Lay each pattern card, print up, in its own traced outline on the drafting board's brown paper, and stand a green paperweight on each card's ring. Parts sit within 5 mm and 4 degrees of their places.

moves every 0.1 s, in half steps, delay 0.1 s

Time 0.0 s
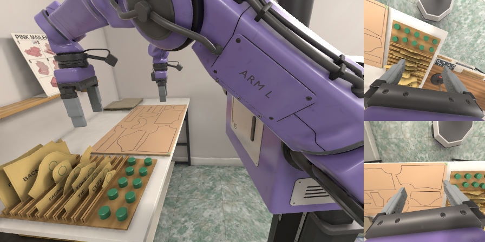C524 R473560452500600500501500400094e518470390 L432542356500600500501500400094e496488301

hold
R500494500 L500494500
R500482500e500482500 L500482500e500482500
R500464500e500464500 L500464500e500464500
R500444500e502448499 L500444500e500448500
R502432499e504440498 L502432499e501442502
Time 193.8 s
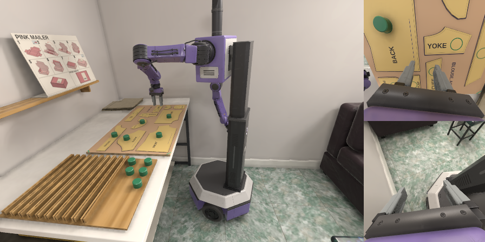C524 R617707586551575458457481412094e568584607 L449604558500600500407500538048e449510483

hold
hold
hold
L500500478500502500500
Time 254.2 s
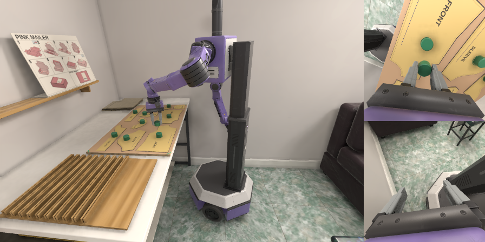C524 R618707586551575458456481412094e568584607 L457604477500600499401500484033e506524414

L526498655
L528500655
L533500655
L535500654
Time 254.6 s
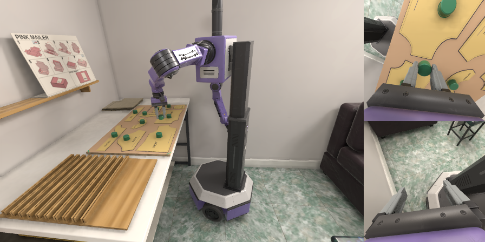C524 R618707586551575458456481412094e568584607 L461604501500600499401500484033e477515426

L537500655
L539500655e404474677
L542500656e427486681
L542500658e447496677
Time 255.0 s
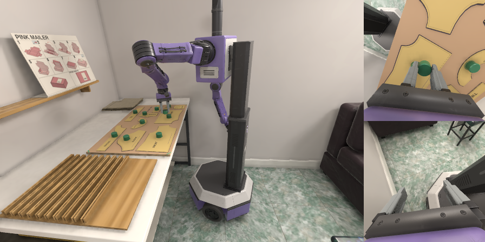C524 R618707586551575458456481412094e568584607 L466604523500600499401500484033e456507452

L544498657e465500674
L549498657e481510665
L550498655
L552500654
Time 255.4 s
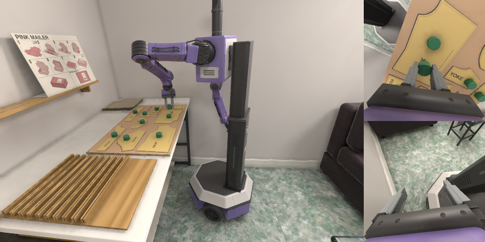C524 R618707586551575458456481412094e568584607 L472605546500600499401500484033e449507479

L551504648e518520646
Re504500498 L548512640e528528633
L542528619e530540611
L532544595
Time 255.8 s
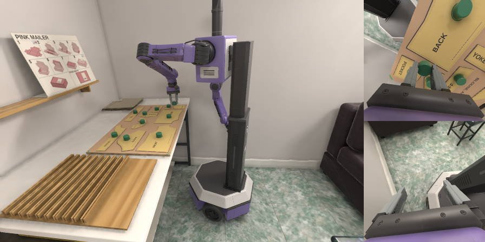C524 R618707586551575458456481412094e568584607 L480606569500600499401500484033e451509502

L521552563
L510548535
L502534516
hold
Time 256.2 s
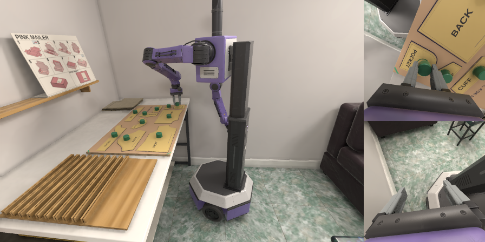C524 R618707586551575458456481412094e568584608 L485613580500600499401500484033e455516514

hold
hold
hold
hold
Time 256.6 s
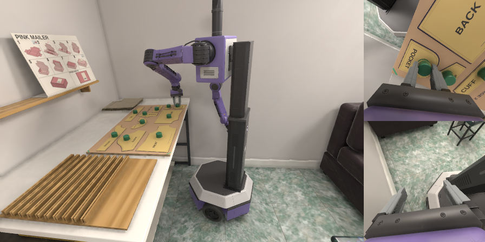C524 R618707586551575458456481412094e568584608 L484615581500600500401500484033e456517515

L501504502
L499508503500500500515
L499510503
L499506503
hold
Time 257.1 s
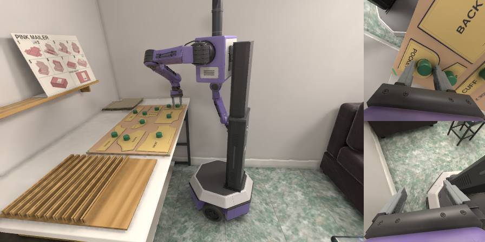C524 R618707586551575458456481412094e568584608 L484616582500600500401500484048e456518516

L500498500
L500482500
L500462500500500500540e494480490
L500434500500500500540e491464484
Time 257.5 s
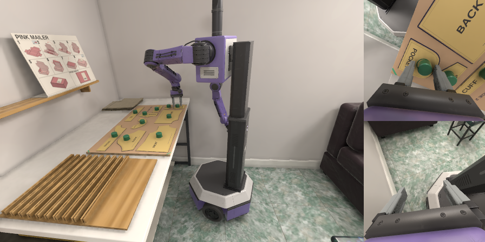C524 R618707586551575458456481412094e568584607 L484615582500600500401500484048e456518516

L500412500500500500540e490452480
Re503498497 L500392500500500500513e494434479
L500382500e495428478
L502384499e498430479
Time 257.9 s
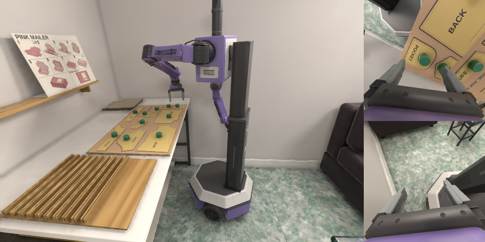C524 R618707586551575458456481412094e569584607 L484602582500600500401500484094e455511513

L502396499e501438480
L499418498e502452484
L500442500
L500466500
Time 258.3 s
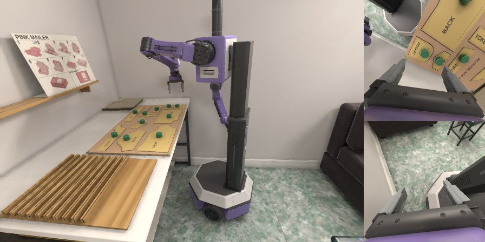C524 R618707586551575458456481412094e568584607 L484587582500600500401500484094e454501510

hold
hold
hold
hold
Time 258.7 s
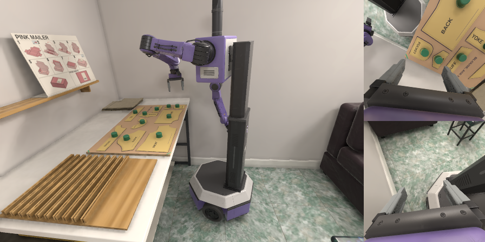C524 R618707586551575458456481412094e568584607 L484584582500600500401500484094e455499509

hold
hold
hold
hold
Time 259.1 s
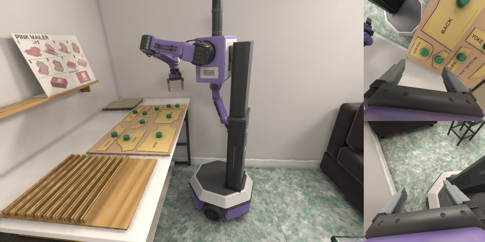C524 R618707586551575458456481412094e568584607 L484584582500600500401500484094e455499509

hold
hold
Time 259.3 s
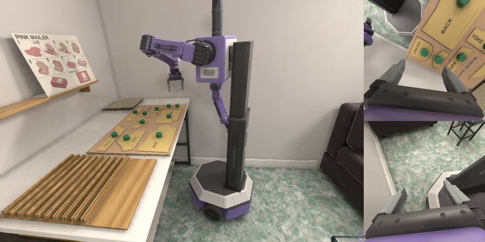C524 R618707586551575458456481412094e568584607 L484584582500600500401500484094e455499509

hold
hold
hold
hold
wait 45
done
